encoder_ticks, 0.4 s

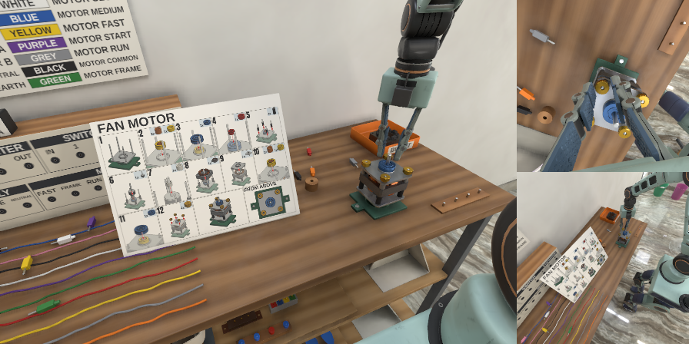R joints 26 27 -3 108 2 46 -157, 440 -225 135, 0 0 -100, -80 -60 0, 25. Torso joints 405. Base. Camera 16 244 489, 77 -24 -59, -33 -94 -6
2342,2354,2010,3272,2068,2566,265,25,405,0,0,2048

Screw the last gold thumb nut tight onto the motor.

2367,2357,2039,3277,2051,2555,159,9,405,0,0,2048
